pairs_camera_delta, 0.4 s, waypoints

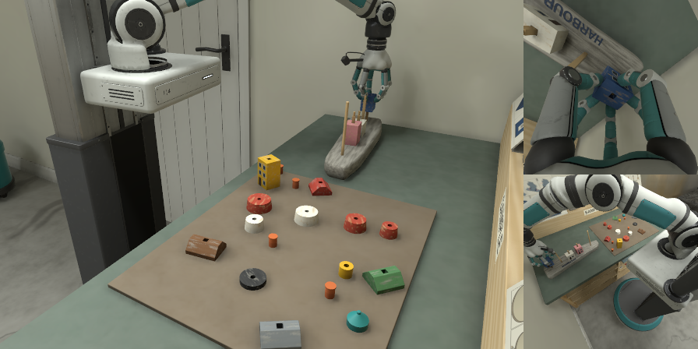R 356 -257 1300, 0 90 44, 68 -32 66, 46, tips 0 -32 146, 29 -9 147, 20 27 146, -16 22 146, -25 -8 146. Base. Camera 1292, 1 -90 -44

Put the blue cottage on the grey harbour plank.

position x=+0 y=+32 z=+15 rotation rx=+0.0 ry=+0.2 rz=-0.4 grip=-15 thumb thumb_x=+0 thumb_y=+4 thumb_z=-1 index index_x=-8 index_y=+2 index_z=-3 middle middle_x=-4 middle_y=-8 middle_z=-4 ring ring_x=+5 ring_y=-1 ring_z=-1 little little_x=+6 little_y=-2 little_z=-2 | base forward=+0 left=+0 turn_left=+0.0
